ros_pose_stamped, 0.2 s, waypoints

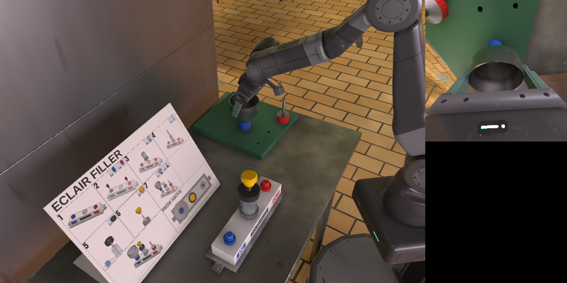R 487 -370 972, 26 -23 -94, 66 76 0, 99. Camera 625 575 1668, -2 -74 -67, -99 8 -7
pose: {position: {x: 0.4874, y: -0.3704, z: 0.9718}, orientation: {x: 0.344, y: 0.922, z: -0.061, w: 0.165}}
gripper: {position: 0.0994}

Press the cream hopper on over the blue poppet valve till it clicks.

pose: {position: {x: 0.4902, y: -0.3609, z: 0.9907}, orientation: {x: 0.340, y: 0.924, z: -0.064, w: 0.166}}
gripper: {position: 0.0890}
